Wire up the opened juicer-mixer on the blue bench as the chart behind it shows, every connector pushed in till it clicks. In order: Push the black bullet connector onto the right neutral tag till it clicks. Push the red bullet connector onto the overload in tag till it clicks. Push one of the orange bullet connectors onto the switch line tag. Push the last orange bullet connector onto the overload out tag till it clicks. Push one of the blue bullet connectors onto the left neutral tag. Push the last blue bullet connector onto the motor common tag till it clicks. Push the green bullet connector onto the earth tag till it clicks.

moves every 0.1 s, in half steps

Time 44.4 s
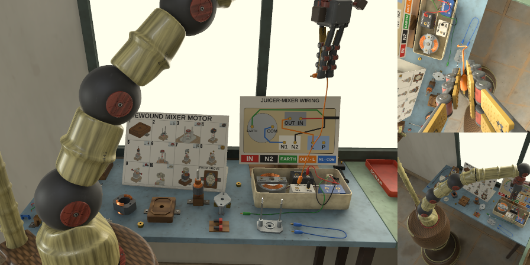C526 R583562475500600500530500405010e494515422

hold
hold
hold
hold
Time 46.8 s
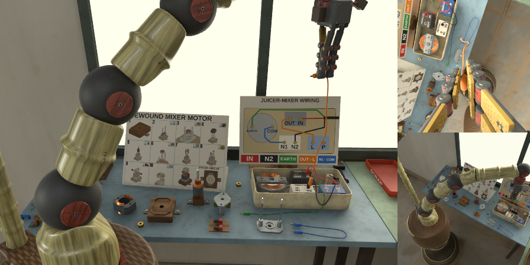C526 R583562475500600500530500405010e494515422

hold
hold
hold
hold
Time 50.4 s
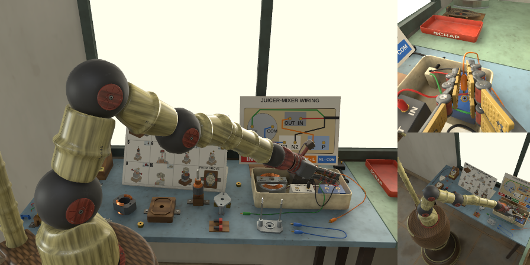C526 R616668506584547525530497405010e486585430

hold
hold
hold
hold
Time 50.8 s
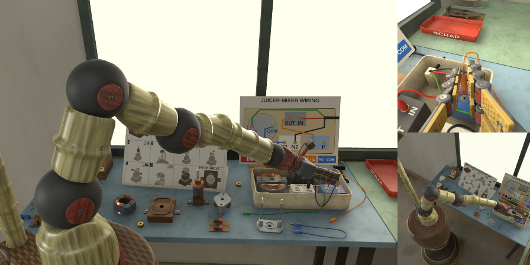C526 R616668506584547525530497405010e486585430

hold
hold
hold
hold
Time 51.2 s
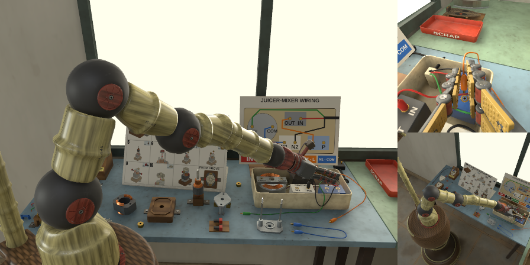C526 R616668506584547525530497405010e486585430

hold
hold
hold
hold
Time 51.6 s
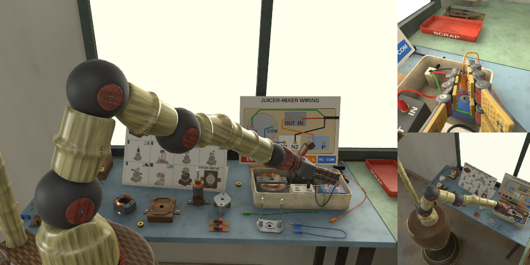C526 R616668506584547525530497405010e486585430

hold
R496500497
R495504498
R494506496e506508504
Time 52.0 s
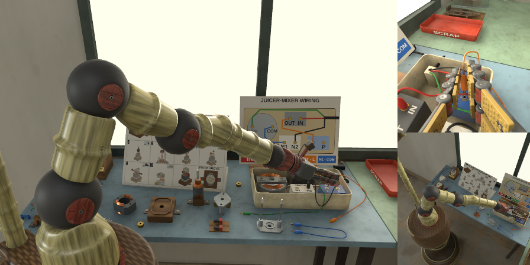C526 R615669506584547525530497405010e486585430

R494506496e506504508
R494506496
R492508497
R489506496
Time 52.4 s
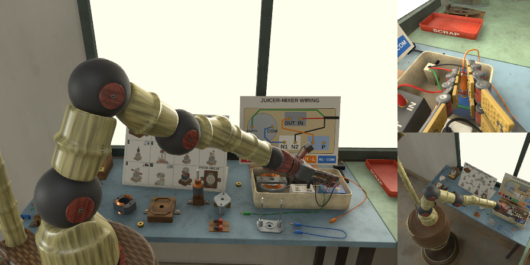C526 R615671505585547525529497404010e486586430

R487504495
R484502494
R480502492
R480504492
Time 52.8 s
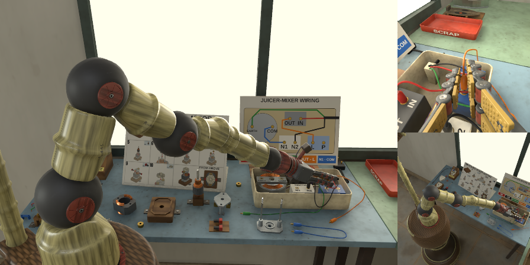C526 R613670505585546525529497404010e484586429

R479504493
R481508493
R484508494
R486510494
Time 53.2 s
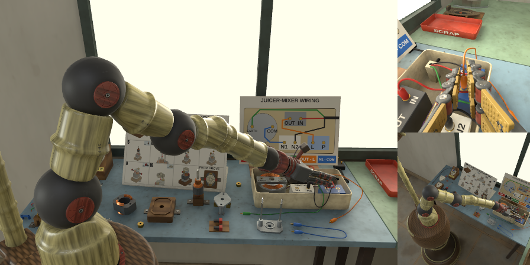C526 R612670504585546525529497404010e483585429

hold
hold
hold
R488510494
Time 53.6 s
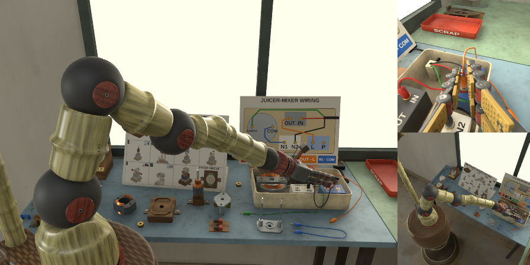C526 R611670504585546525529497404010e483585429

R488510493
R488512493
R490516494
R492522493
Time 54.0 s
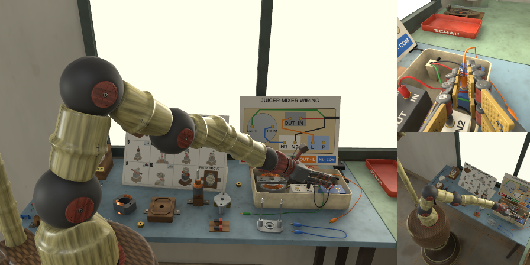C526 R611670504585546525529497404010e483584428

R492530493
R496528495
R496534495
R497536495
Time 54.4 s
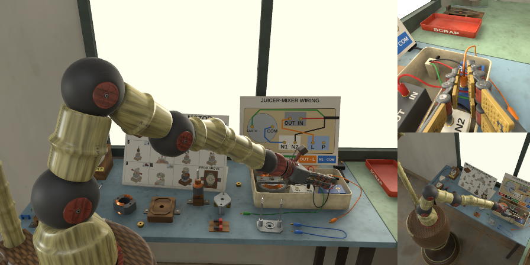C526 R611672504586545525529497404011e483586429

R497536495
hold
hold
R492522493
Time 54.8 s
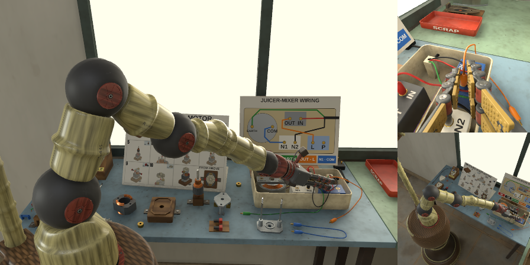C526 R611673504586545525529497404010e484587429

hold
R492518493499498503510
R494510496499498503505
R496502497498500505510
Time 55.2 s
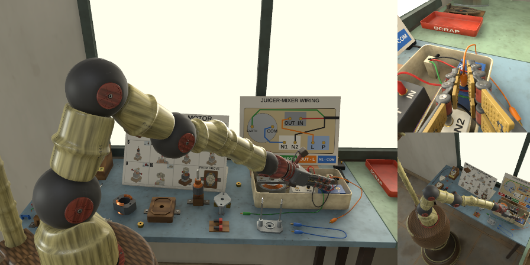C526 R611673504585545526530497405012e484587429

R497498499
hold
hold
R497498495
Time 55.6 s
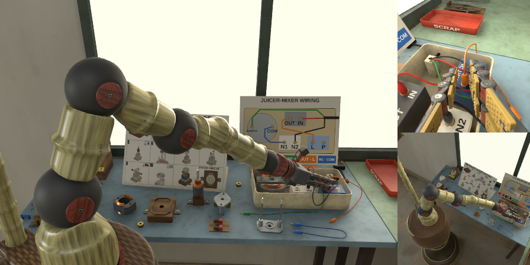C526 R611673505585547525530497405020e484585430

R495488494
R493476495
R492456497498500510500
R491444495494502520500
